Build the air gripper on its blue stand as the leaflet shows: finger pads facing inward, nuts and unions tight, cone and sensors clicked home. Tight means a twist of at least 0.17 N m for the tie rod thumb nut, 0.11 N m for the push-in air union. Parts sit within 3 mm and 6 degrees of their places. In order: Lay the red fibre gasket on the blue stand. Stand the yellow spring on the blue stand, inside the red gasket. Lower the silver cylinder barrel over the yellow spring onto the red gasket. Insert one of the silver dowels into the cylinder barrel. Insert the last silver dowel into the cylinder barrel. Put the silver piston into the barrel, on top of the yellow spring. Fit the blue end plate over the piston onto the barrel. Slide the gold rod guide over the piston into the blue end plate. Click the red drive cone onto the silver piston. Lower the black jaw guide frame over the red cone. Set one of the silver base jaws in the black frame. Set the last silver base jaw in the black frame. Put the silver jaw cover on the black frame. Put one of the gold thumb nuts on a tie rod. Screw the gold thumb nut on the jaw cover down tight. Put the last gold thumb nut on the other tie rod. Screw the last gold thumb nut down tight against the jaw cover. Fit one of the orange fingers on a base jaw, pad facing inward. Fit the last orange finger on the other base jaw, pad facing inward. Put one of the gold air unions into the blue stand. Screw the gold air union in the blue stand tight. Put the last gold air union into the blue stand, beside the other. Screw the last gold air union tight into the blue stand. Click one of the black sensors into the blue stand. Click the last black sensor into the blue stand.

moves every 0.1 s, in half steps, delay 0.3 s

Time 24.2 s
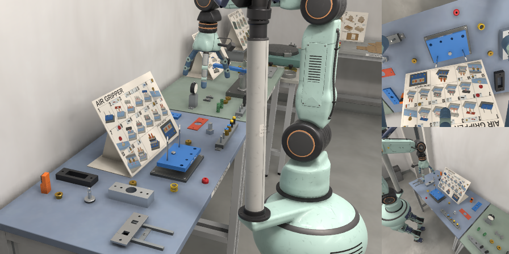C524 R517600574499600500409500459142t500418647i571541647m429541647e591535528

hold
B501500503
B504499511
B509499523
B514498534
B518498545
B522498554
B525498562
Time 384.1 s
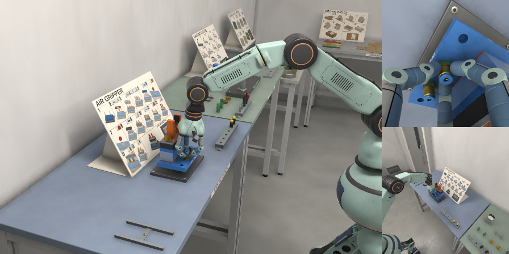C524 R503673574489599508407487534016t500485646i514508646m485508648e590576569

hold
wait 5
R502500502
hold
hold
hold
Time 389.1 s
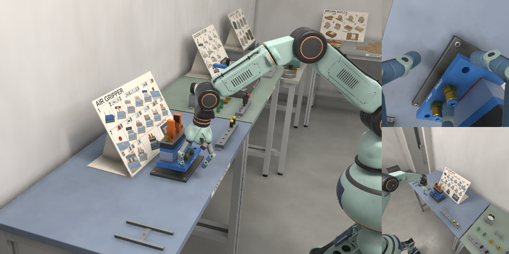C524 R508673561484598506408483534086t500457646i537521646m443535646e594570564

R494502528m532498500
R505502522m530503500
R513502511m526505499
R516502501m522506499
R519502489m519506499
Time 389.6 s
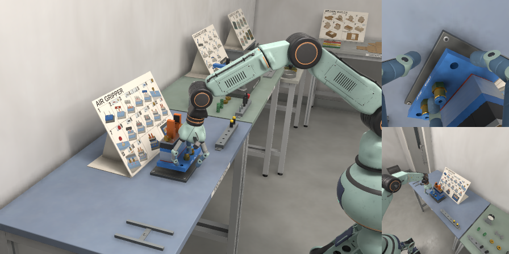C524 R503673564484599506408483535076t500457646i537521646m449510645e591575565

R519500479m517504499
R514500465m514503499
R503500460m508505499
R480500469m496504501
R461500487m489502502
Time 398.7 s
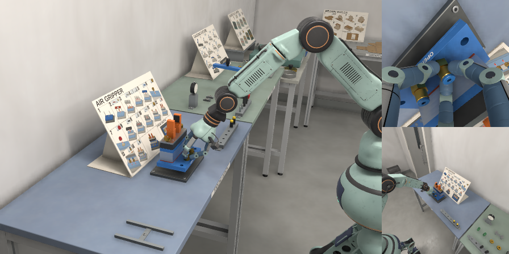C524 R504674574450587504414450508014t500483645i513505646m488508647e601563571

R500498498500514500500
R500498498500512500500
R500498498500512500500
R500500500500500500500i474492484m523482482
hold
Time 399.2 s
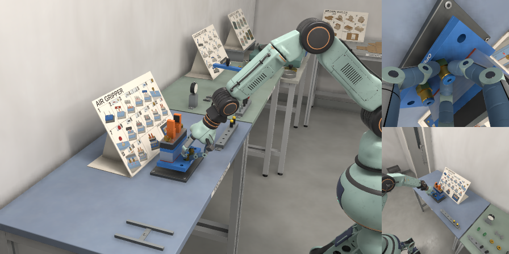C524 R504674574452587513416450522014t500484645i513505646m488508646e600564568

hold
hold
Rt500516492m522481482
Rt500514493i477493486m520485485
Rt500506498i490497496m509493495
Rt500499500i501500500m499500500
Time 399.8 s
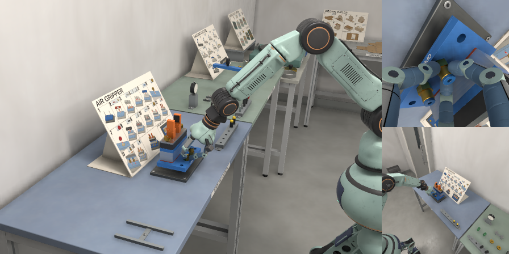C524 R504674574452587514416450523014t500483645i513505646m488509647e600564568

Rt500497500i502501500m498501500
Rt500497500i502501500m497501500
hold
Rt500499500i501501500
hold
Rt500501500i503503500m497501499
Rt500500501i503503500
Rt500499501i502503500m497501500
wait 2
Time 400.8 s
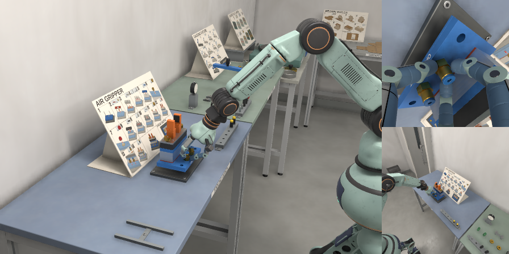C524 R504674574452587514417450524023t500480645i517508646m484510646e600564568

R500498500500492500500t500498500i501501500m499500500
R500496500500482502500
R500496502500472502500
R502500504500464500500
R500500506498460498500
R498500506500458500500
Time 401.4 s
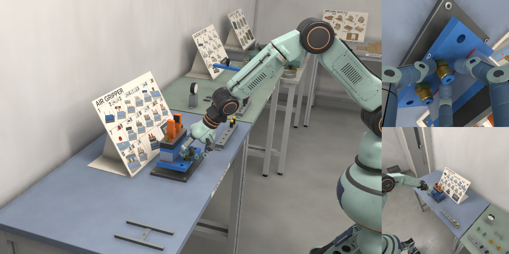C524 R504673574451586511415450518027t500478646i519511646m481511647e601563569

R498500502500458500500
R500500500500472500500
hold
hold
hold
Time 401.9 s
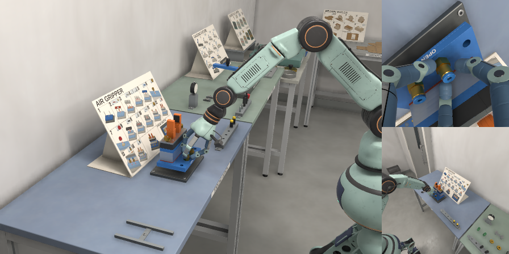C524 R504673575451587493414450487028t500478646i519511646m481511647e601563574

hold
R500502500t500504500i496498500m504497500
hold
Rt500499500i496498500m504498500
Ri496498500m505498500
Rt500498500i496498500m505498500
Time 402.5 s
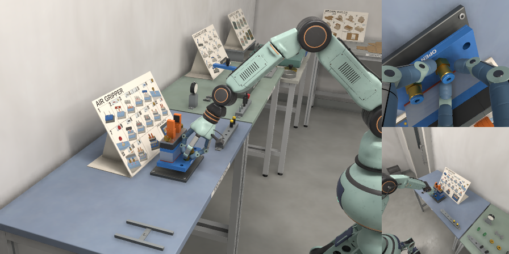C524 R504673574451587491415450483025t500480646i518510646m483510647e601564575

Ri496498500m502499500
Ri499500500m502499499
Rt500508497i489494494m512493493
Rt500515494i482489488m520489488
Rt500512495i484490490m518490489
Rt500513494i482489488m520490487
R502500498500512500500t500514493i479488486m523488485
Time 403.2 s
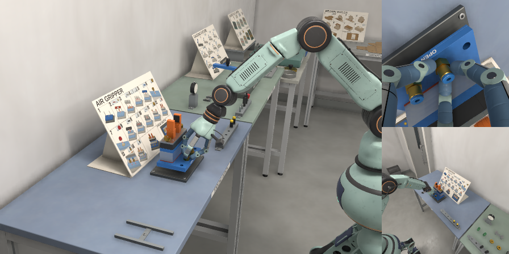C524 R504673574451587491415450483018t500479646i513508647m486507647e601564575

R502500498500526500500t500516491i477487483m525487482
R502498496500534500500t500518491i474485481m527486480
R502498496500534500500i474486481m527485480
R502498496500534502500t500516492
R502498496500534502500t500515492i473489481
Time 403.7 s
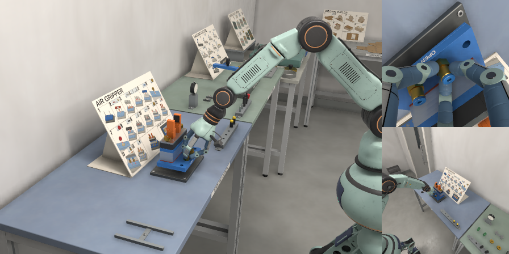C524 R504674574450587497413450494014t500483644i512506646m488507646e601563573

R500500496500534500500t500514493m527483479
R500500496500534500500t500511494i473490481m528481477
R500500498500536502500
R498500498502534502500t500509496i472492481m527479477
R500500498502526502500i471494481m526479477
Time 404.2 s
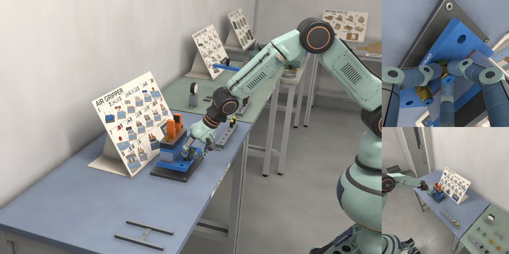C524 R504673574452587512416451521011t500487642i512504645m489510647e600563569

R500500498500518502500
R500500500500514502500i470495481
R500500500500500500500i470496482m526478477
hold
Ri469497481m525478477
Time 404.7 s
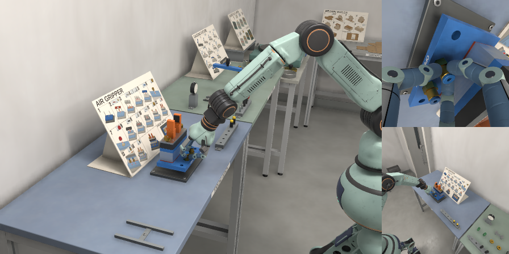C524 R504673574456587523423450540012t500486642i513503645m489510647e599565565

hold
Rt500509496i469498481
Rt500508497i470497482m526480478
Rt500504499i486496493m513489492
Rt500499500i500499500m499500500
Rt500497500i502501500m498501500
hold
Rm499500499
hold
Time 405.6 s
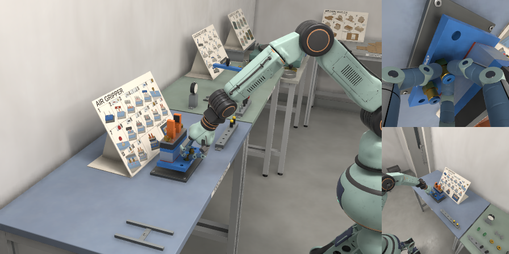C524 R504673574456587522422451539013t500487642i513504645m488511648e599565565

Ri499501500
hold
hold
R500484500
R500468500
R500456500t500501500i499501499
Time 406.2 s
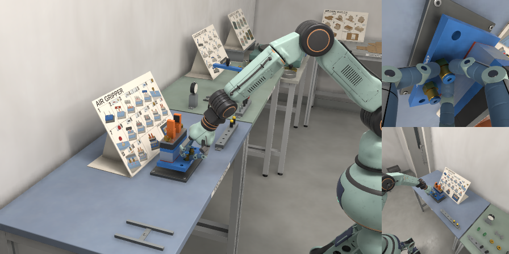C524 R504673574456587522423450539018t500484642i515505645m486512647e599565565

R500452502t500501501i503503500m496501500
R505458508t500498503i504504501m496500500
R511470521498500496500t500496503m496500500
R525482548495502492500t500496502i502502501m498499500
R537486576493502490500t500497502i501502501
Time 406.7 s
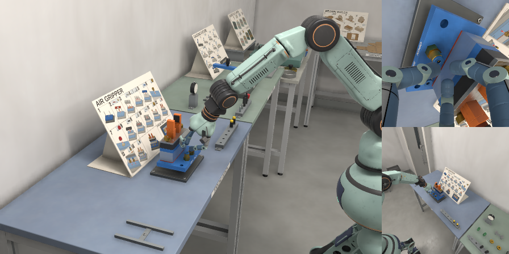C524 R504663574455587522423450539019t500484643i516507645m485512647e603561566

R546494591493502490500t500498501
R549500597493502488500
R551506597493504486500t500499500
R549508597493504486500
R549508597493502488500
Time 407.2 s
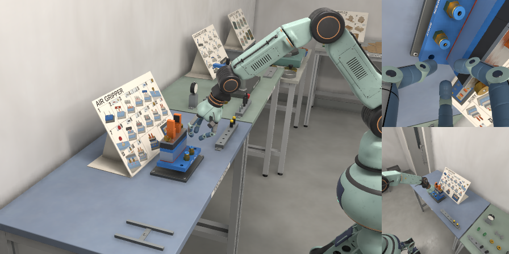C524 R514660592462591519420458542026t500479647i518511647m482511647e609556572

R551508597493502488500
R551508599493504486500
R549508597493504486500
R549508597493502486500
R548508595495502488500
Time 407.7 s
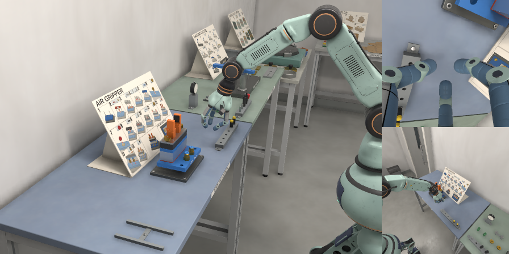C524 R528662618473595513417470547027t500479647i518511647m482511647e612555584

R551508597495504488500
R551508597493504486500
R549508599493504486500
R549510599495502486500
R551514597495502488500
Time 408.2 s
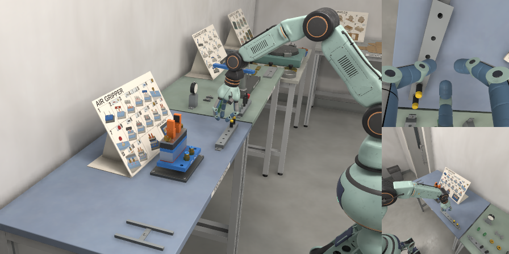C524 R541664644485599507416483551027t500479647i518511647m482511647e613559596

R548518591495504488500
R539524580495502490500
R530528560497502492500
R518526533500502494500
R507520512
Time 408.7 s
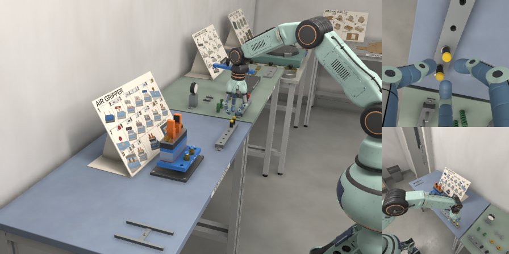C524 R555668670496600501416496554027t500479647i518511647m482511647e613569612

R500510502
hold
hold
hold
R496506502
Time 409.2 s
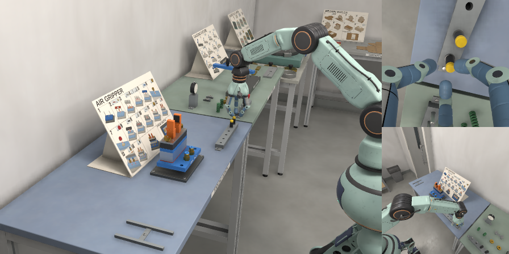C524 R558673676499600500416499554027t500479647i518511647m482511647e612576618

R492512507498498500500
R490518507
R492522507
R496524502
R498516502
R500510500
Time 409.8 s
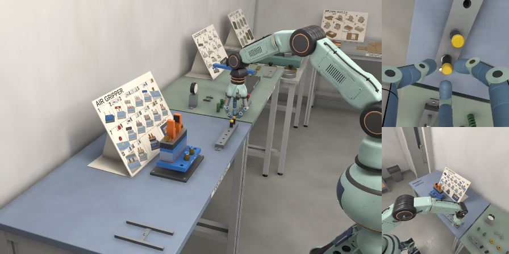C524 R556676677500600499416500554027t500479647i518511647m482511647e611578619

hold
hold
Rt500505500i495497500m504497500
hold
Rt500505500i495497500m504497500
Rt500505500i495497500m505497500
